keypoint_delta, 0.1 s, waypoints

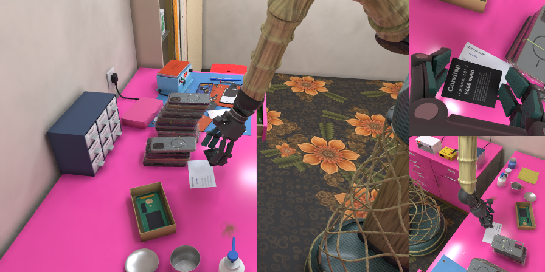R 37 682 848, -49 86 -15, -29 0 96, 85. Camera 795, 1 59 81, 100 -1 0

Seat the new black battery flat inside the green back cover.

R426501432493499508502500498
